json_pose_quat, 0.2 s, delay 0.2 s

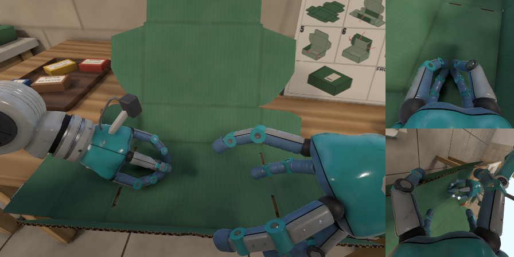R 267 -37 857, 7 77 -63, 55 50 67, 112, tips 0 -63 123, 62 0 123, 0 62 123, -62 0 123. L 352 90 779, 26 -70 -66, -52 -68 52, 11, tips 0 13 123, 12 0 123, 0 -12 123, -11 0 123. Base. Head 7 42. Camera 158 9 1050, 74 9 -67, 12 -99 0
{"right": {"position": [0.267, -0.037, 0.857], "rotation": [0.090, -0.274, -0.861, -0.418], "gripper": 0.112, "thumb": [0.000, -0.063, 0.123], "index": [0.062, 0.000, 0.123], "middle": [0.000, 0.062, 0.123], "ring": [-0.062, 0.000, 0.123]}, "left": {"position": [0.352, 0.090, 0.779], "rotation": [0.344, 0.888, -0.207, 0.226], "gripper": 0.011, "thumb": [0.000, 0.013, 0.123], "index": [0.012, 0.000, 0.123], "middle": [0.000, -0.012, 0.123], "ring": [-0.011, 0.000, 0.123]}, "base": [0.000, 0.000, 0.000], "head": [0.122, 0.731]}

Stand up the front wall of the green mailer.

{"right": {"position": [0.286, -0.010, 0.833], "rotation": [0.074, -0.334, -0.914, -0.218], "gripper": 0.107, "thumb": [0.000, -0.058, 0.125], "middle": [0.000, 0.063, 0.123], "ring": [-0.062, 0.000, 0.124]}, "left": {"position": [0.349, 0.094, 0.763], "rotation": [0.339, 0.893, -0.202, 0.214], "gripper": 0.046, "index": [0.013, 0.000, 0.124], "middle": [0.000, -0.046, 0.129], "ring": [-0.049, 0.000, 0.129]}}
